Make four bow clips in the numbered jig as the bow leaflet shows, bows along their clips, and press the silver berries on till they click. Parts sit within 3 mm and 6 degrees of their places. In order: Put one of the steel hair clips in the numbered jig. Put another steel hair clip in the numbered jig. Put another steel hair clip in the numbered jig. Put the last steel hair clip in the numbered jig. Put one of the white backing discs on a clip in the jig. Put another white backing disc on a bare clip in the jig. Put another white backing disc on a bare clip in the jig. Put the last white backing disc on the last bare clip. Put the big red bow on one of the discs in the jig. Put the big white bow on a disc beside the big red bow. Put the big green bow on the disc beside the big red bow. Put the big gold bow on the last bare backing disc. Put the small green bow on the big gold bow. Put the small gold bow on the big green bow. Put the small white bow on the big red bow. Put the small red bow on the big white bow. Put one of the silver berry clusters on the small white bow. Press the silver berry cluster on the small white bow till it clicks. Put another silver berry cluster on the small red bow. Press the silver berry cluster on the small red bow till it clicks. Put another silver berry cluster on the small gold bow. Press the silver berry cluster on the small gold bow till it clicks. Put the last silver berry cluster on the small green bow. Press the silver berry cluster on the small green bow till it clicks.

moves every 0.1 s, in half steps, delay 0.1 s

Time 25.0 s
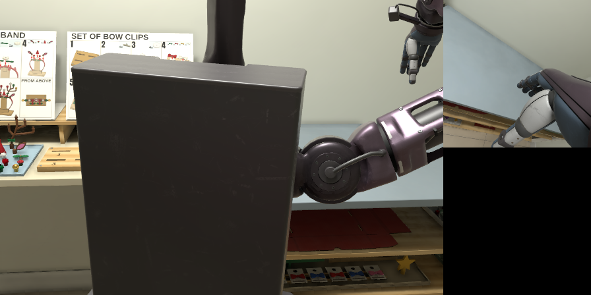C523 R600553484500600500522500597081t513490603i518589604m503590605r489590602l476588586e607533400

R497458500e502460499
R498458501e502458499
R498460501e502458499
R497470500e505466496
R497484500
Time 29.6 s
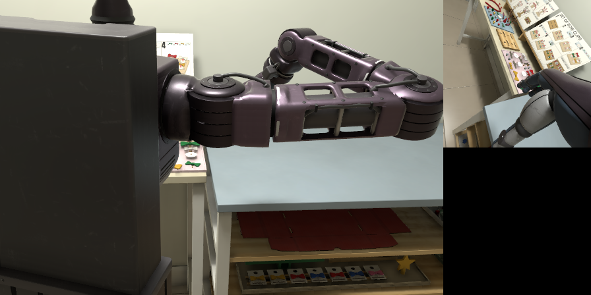C523 R511583487499600500429500570081t513490603i518589604m503590605r489590602l476588586e568554422

B513572494
B513574494
B513574493
B513574494
B513573494
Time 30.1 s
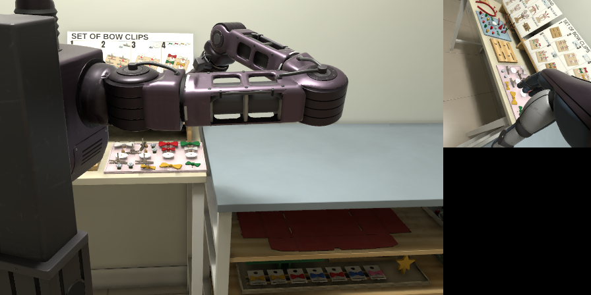C523 R477583502500600500431500572081t513490603i518589604m503590605r489590602l476588586e533554435

B513572494
B513569494
B512565495
B511563495
B510558495
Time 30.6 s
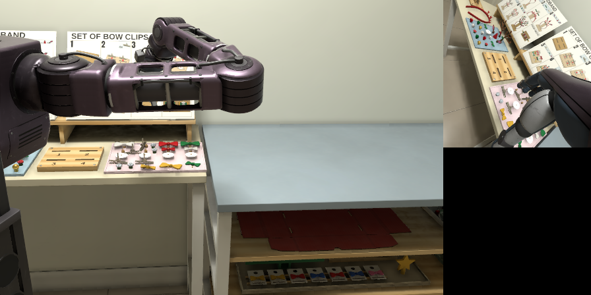C523 R446583517499600500432500573081t513490603i518589604m503590605r489590602l476588586e501554449

B510553495
B509547496
B508541496
B506535497
B505529498
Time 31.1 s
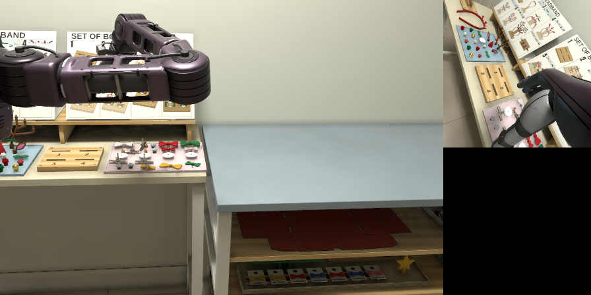C523 R426583528499600500433500574081t513490603i518589604m503590605r489590602l476588586e479554458

B504522498
B502514499
B501507499
hold
hold
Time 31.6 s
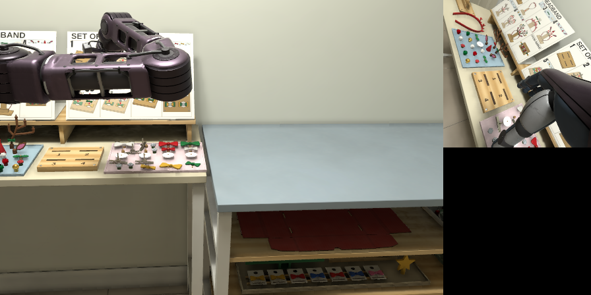C523 R420583531499600500434500575081t513490603i518589604m503590605r489590602l476588586e473554461

hold
hold
hold
Rm500498500
Ri498500500m500483498r500489501l500497502
